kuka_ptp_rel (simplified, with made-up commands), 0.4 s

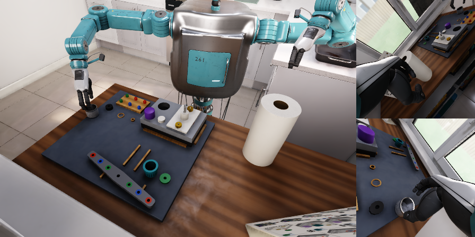R joints 82 96 -78 106 94 -49 -5, 437 -481 97, -1 1 -100, 97 24 -1, 59, tips 15 10 124, 24 84 125, 7 84 125. L joints 127 89 -77 134 109 -85 22, 330 298 280, 0 0 -100, -87 50 0, 12, tips 17 -27 106, 18 -66 108, 7 -43 74. Torso joints 306. Base. Camera 1066 -28 650, -72 -9 -68, -14 99 2

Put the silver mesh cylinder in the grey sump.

R: PTP_REL {A1 -0.39, A2 0.11, A3 -0.43, A4 -0.65, A5 0.55, A6 0.76, A7 -1.08}
R: GRIP(59.9)
L: PTP_REL {A1 0.03, A2 -0.01, A3 0.03, A4 0.05, A5 0.02, A6 -0.02, A7 0.06}
L: GRIP(12.8)
